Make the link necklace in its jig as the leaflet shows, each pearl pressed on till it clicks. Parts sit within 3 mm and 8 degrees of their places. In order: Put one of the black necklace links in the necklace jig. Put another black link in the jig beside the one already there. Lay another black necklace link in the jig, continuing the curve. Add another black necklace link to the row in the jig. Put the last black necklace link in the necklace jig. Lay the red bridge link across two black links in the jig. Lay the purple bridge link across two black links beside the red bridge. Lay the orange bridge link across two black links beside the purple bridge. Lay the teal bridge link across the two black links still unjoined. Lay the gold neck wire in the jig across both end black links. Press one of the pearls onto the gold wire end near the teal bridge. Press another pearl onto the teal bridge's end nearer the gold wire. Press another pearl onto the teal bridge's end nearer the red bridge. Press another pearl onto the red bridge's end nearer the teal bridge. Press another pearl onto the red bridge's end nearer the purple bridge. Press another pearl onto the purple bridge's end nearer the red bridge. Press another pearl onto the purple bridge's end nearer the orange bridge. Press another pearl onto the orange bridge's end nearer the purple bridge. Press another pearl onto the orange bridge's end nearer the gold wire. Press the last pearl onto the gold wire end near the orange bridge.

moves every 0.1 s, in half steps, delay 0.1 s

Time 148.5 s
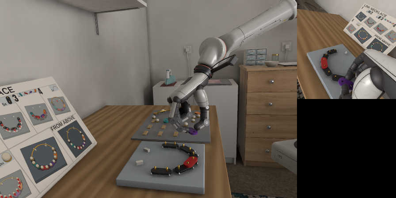C513 R532566411507598479403502476007t524546655i525585657m509564589r486561580l469560572e654468437

R492528445497516503500
R497522476
hold
R501506501
hold
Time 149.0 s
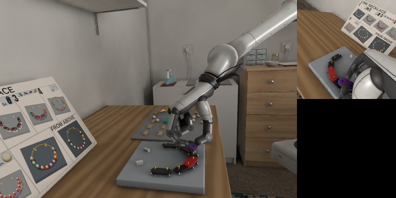C513 R529571398504597478401501488007t524546655i525585657m509564589r486561580l469560572e652468436

hold
hold
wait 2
R500504503
hold
hold
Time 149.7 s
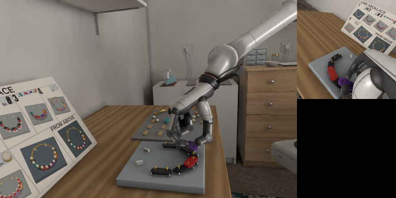C513 R529572398503597477401500488007t524546655i525585657m509564589r486561580l469560572e652468436

hold
R500506500500502500500
R501510499499504499500
R501512499
R500508500500502500500
R501508501
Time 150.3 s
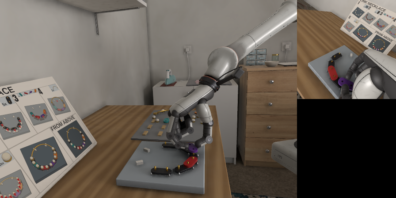C513 R529573398504597477401501490007t524546655i525585657m509564589r486561580l469560572e651468436

R501510501
R501512501
R501512501
R501512501
R500510500
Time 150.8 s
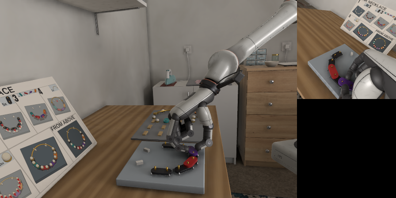C513 R529576398503597477400501490007t524546655i525585657m509564589r486561580l469560572e650468436

hold
hold
R501502501t501506497i501495498
Rt500502499i500498499
R501500501t500499500i500501500
R501498501t500498500
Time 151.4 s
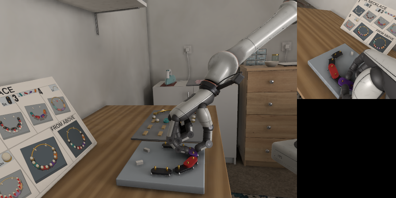C513 R529576398503597477400501490008t524546655i525585657m509564589r486561580l469560572e650468436

R501492501t500497500i500503500
R500480503t500496500i499506500m500498506r500497504l501497503
R500462511t500498500m500499508r500498504l500498504
R499450525500498500500m500500508r500498509l501498508
R499460555500494500500m500500508r500499508l500499505
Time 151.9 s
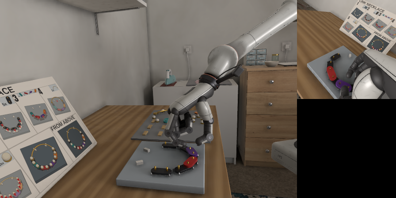C513 R529570399503597477400501490014t524542655i524591657m509563596r486559584l469557576e652468436

R498480586501492499500m500499507r500500505
R497494612501490499500m500499505r500500503l500500502
R501502627500490500500r500500503l501500502
R508504638500490500500m499500502l501500502
R513502638501490499500r500499502l501500502
